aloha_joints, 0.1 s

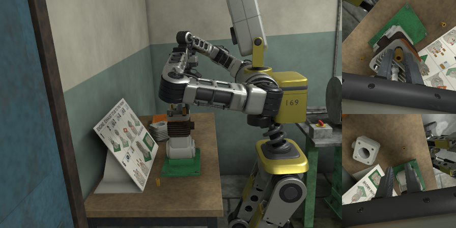R joints 116 69 -82 118 -65 113 -26, 328 -292 312, 0 0 -100, -99 17 0, 22. L joints 103 14 -77 106 106 -102 -139, 331 -7 266, 0 0 -100, 81 59 0, 23. Torso joints 429. Base. Camera 234 1195 616, 12 -95 -30, -99 -10 -8
[1.790, 0.240, -1.345, 1.846, 1.854, -1.774, -2.423, 0.21, 2.023, 1.210, -1.437, 2.053, -1.142, 1.973, -0.457, 0.20, 0.429, 0.000, 0.000, 0.000]

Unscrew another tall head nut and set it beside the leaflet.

[1.790, 0.240, -1.344, 1.844, 1.856, -1.775, -2.424, 0.21, 2.023, 1.210, -1.437, 2.053, -1.142, 1.973, -0.457, 0.20, 0.429, 0.000, 0.000, 0.000]
